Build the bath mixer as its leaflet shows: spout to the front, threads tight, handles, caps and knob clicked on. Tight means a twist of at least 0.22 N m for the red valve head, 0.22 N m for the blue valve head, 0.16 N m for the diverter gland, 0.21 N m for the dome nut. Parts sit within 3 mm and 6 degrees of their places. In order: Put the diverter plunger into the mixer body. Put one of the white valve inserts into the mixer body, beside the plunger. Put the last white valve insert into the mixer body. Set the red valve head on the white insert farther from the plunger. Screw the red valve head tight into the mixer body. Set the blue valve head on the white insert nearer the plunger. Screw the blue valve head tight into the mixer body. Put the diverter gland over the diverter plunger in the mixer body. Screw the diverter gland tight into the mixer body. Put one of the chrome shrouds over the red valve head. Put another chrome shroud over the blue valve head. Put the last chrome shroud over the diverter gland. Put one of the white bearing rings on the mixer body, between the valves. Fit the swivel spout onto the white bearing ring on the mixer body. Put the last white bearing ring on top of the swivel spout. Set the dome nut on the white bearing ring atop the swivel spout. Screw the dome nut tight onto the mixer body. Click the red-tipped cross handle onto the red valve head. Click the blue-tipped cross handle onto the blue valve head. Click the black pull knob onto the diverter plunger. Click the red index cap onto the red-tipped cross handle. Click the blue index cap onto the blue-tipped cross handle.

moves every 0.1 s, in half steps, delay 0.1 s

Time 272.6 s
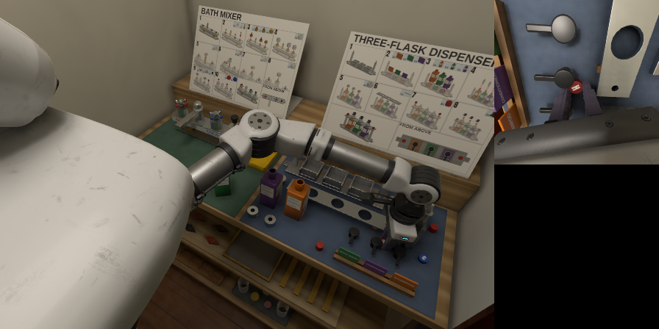C544 R586668348500600500526500597021e502599378

R502482503
R499466503
R494438506
R485412511500502500500
R466388529500504500500
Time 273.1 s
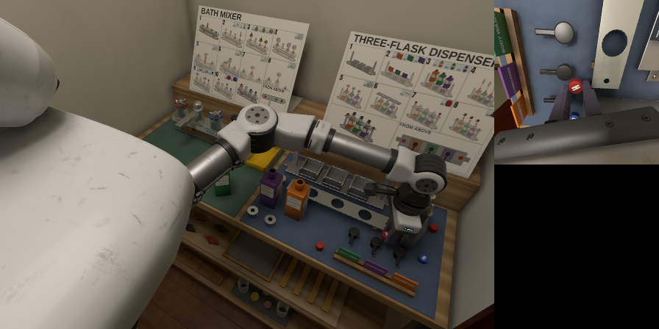C544 R585658349500600500526500597021e501596378

R446374546500506500500
R426380564500506500500
R412396575501508502500
R404426582499510503500
R403452580499510503500
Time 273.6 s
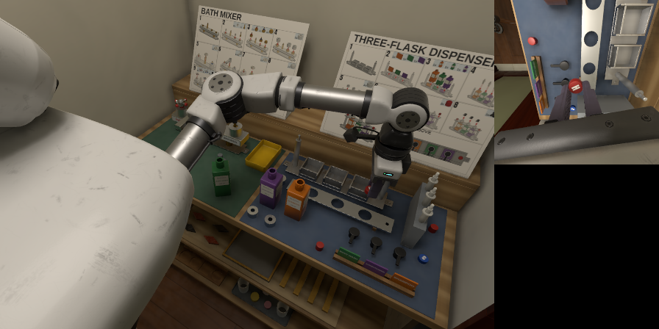C544 R565627366501600501533499595021e478578389

R404478582499510503500
R404494582498510501500
R402502583500510500500
R402502583501510502500
R404500582501510502500
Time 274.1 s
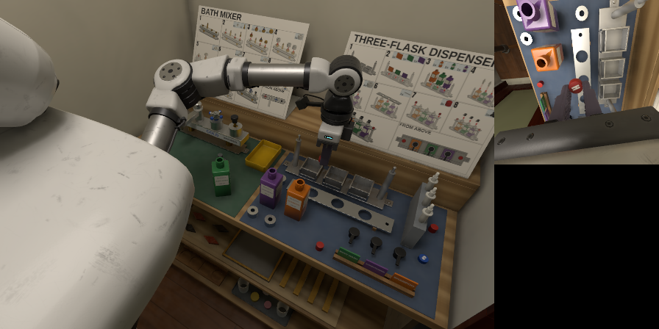C544 R542625385501600500540499592021e456578397

R406500581498510501500
R406502581498508501500
R406502581501508502500
R406500581501510502500
R406500581500510500500
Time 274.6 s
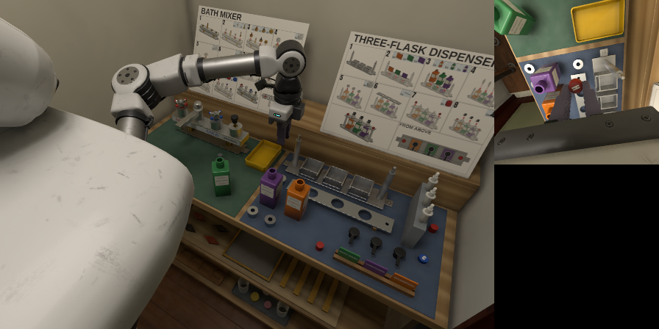C544 R514625408500600500549500587021e426582399

R406500581500510500500
R404500582501510502500
R406500581501510502500
R406500581501508502500
R406500581500508500500e447492477
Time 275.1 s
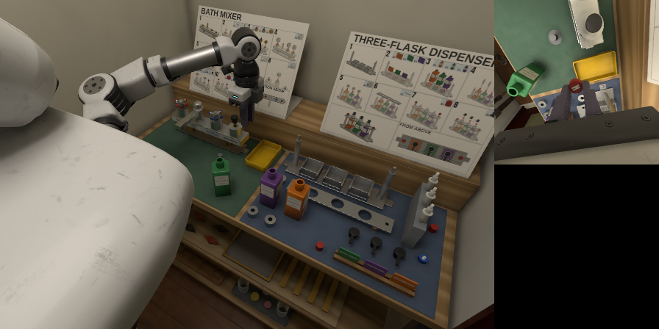C544 R489625430500600500557500582021e408587396

R404500582502510499500e452490477
R404498582503510501500e462498483
R406500581501510502500
R406500581501510502500
R406500581500508500500
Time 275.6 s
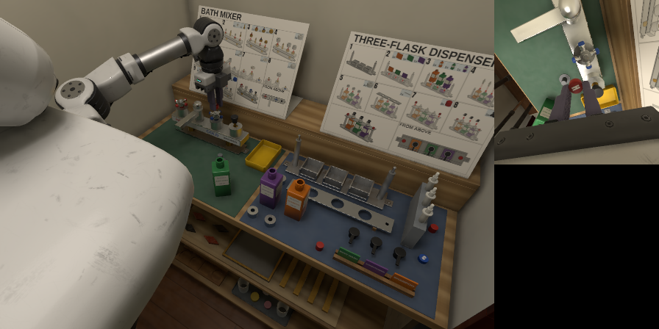C544 R464625451500600500564500577021e399587392

R406500581502508499500
R406500581503510501500
R408500580501510502500
R413504574501508502500
R432522558503506501500
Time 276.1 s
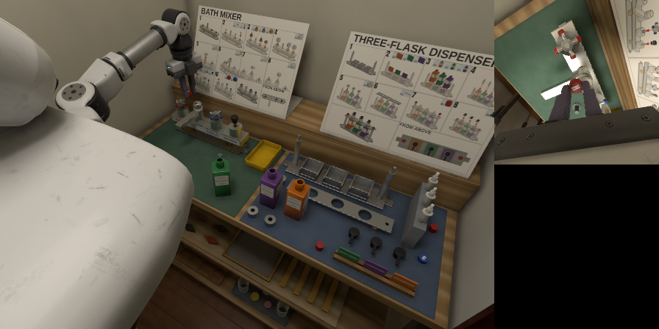C544 R439625471501600499570500572021e400588393

R453538542503506501500
R476540523
R493534511
R499520503501500502500
hold
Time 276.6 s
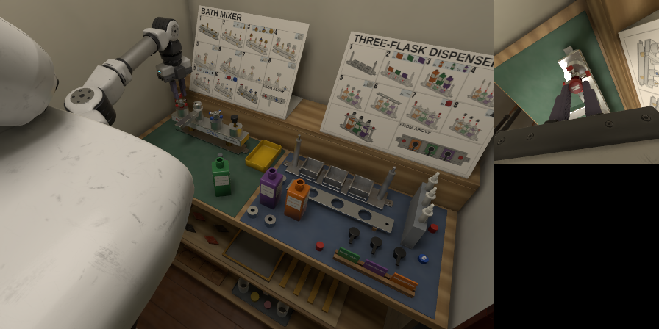C544 R432634477500600500572500570021e401593394

hold
hold
R500502500
R500506500
R500510500
R501512502
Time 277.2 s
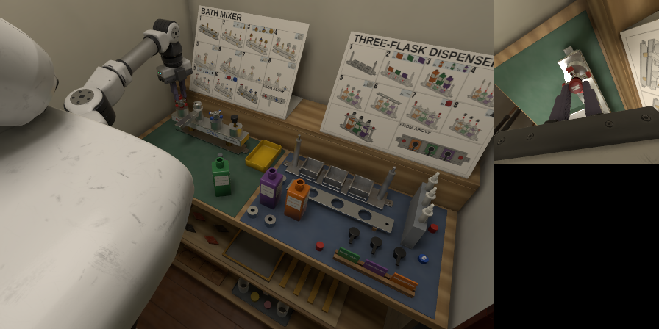C544 R432634477500600500572500570021e400593394

R501512502
R502512499
R502516499
R500520500
R498518501
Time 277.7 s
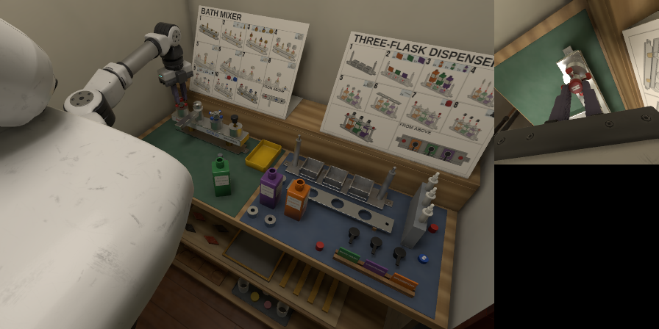C544 R433637477500600500572500570021e400594394

R498522501
R499502503
hold
hold
hold
